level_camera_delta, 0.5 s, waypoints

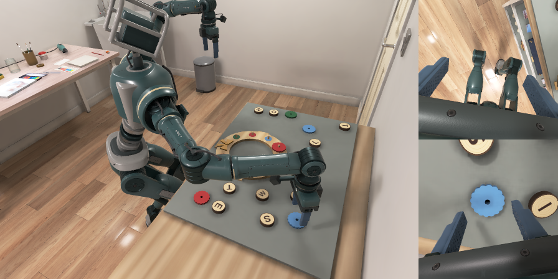R 230 697 509, 0 100 1, -4 -1 100, 67. L -24 466 1290, 0 100 0, 40 0 -92, 110. Base. Camera 760, -4 62 79, 100 7 0

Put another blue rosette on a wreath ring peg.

R497536499500500500500 L500500500 B500500500
